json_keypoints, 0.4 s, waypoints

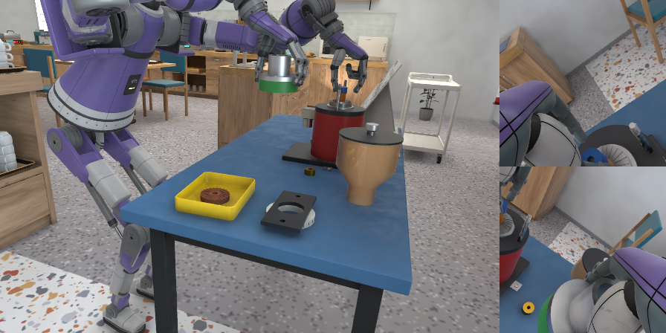R 564 -107 975, 0 0 -100, 100 6 0, 81, tips 14 1 126, 21 96 126, 4 97 125, -13 93 122. L 685 100 944, 0 -1 -100, -100 -6 0, 22, tips 29 -20 125, 15 -70 125, 7 -44 74, -10 -40 66. Base. Camera 846 -871 1057, -38 86 -34, 91 42 4
{"right": {"points": [564.5, -107.9, 1094.9, 513.8, -110.2, 975.0, 614.9, -104.6, 974.8], "thumb": [14.3, 0.7, 125.6], "index": [21.4, 96.4, 125.9], "middle": [4.1, 97.4, 125.5], "ring": [-13.0, 93.5, 122.0]}, "left": {"points": [685.7, 100.7, 1064.3, 664.7, 98.7, 944.3, 706.3, 101.3, 944.3], "thumb": [28.7, -20.0, 124.7], "index": [15.0, -69.7, 125.3], "middle": [6.7, -43.6, 74.3], "ring": [-9.8, -40.4, 66.0]}, "base": [0.0, 0.0, 0.000]}

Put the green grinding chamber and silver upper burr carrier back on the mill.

{"right": {"points": [574.2, -101.9, 1124.1, 531.1, -104.2, 1004.1, 617.4, -99.3, 1004.2], "thumb": [16.3, 29.7, 125.6], "index": [20.4, 79.4, 127.2], "middle": [4.1, 87.7, 124.7], "ring": [-12.6, 89.8, 122.4]}, "left": {"points": [672.8, 94.4, 1064.0, 653.7, 93.2, 944.0, 691.5, 95.5, 943.9], "thumb": [13.4, -24.1, 124.5], "index": [14.6, -70.0, 125.4], "middle": [6.6, -43.6, 74.4], "ring": [-9.9, -40.7, 65.7]}, "base": [0.1, 0.5, 0.002]}
